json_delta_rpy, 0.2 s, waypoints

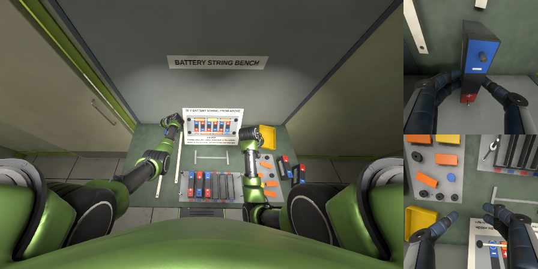R 434 -294 1052, 0 0 -100, -17 99 0, 44, tips 0 -31 145, 12 30 147, -12 30 147. L 683 263 947, 38 16 -91, -4 99 16, 30, tips 0 25 145, 12 -23 146, -12 -23 147. Base. Head 0 60. Camera 101 -1 1834, 50 0 -87, 0 -100 0

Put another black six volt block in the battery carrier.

{"right": {"position": {"x": 0.2, "y": 0.1, "z": 0.0}, "thumb": {"thumb_x": 0.0, "thumb_y": 0.4, "thumb_z": 0.6}, "index": {"index_x": 0.0, "index_y": -0.3, "index_z": 0.0}, "middle": {"middle_x": 0.0, "middle_y": -0.3, "middle_z": 0.0}}, "left": {"position": {"x": 0.0, "y": 0.5, "z": 2.3}, "rotation": {"roll": 0.0, "pitch": 0.1, "yaw": 0.0}, "grip": 0.11, "thumb": {"thumb_x": 0.0, "thumb_y": -30.0, "thumb_z": -14.5}, "index": {"index_x": 0.0, "index_y": 23.4, "index_z": -9.4}, "middle": {"middle_x": 0.0, "middle_y": 24.5, "middle_z": -9.7}}, "base": {"forward": 0.0, "left": -0.1, "turn_left": 0.0}, "head": {"pan": 0.0, "tilt": -0.1}}
